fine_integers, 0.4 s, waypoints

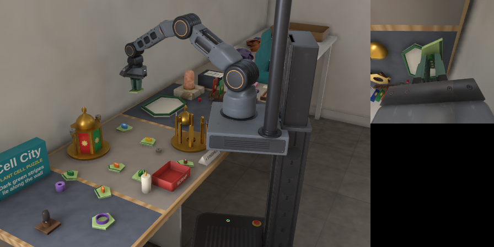R 569 -262 968, 0 1 -100, 98 -20 0, 15. Base. Camera 78 1552 1693, 12 -89 -45, -99 -14 0
56885,-26248,96771,-24291,-19843,-70,1468,0,0,0

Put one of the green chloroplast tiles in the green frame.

51663,-41056,90785,-25697,-18136,-93,0,-1,0,3
